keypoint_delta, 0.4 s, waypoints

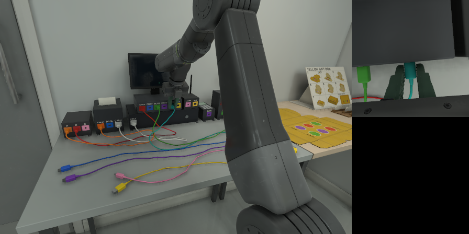R -7 283 816, -12 94 33, 94 0 34, 18. Base. Camera 1195, 1 39 92, 100 -3 0

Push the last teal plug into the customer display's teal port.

R500500500488500495513500504 B500500500
